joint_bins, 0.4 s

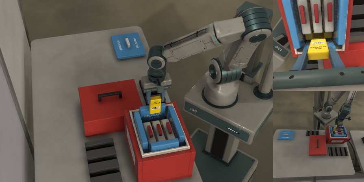R joints -54 27 -96 130 31 57 69, 355 -155 295, 0 -1 -100, 77 -64 1, 46. Torso joints 525. Base. Camera 1238 435 1391, -56 -44 -70, -61 79 -1

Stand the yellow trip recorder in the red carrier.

175 133 188 146 155 89 109 84 128 128 128 128
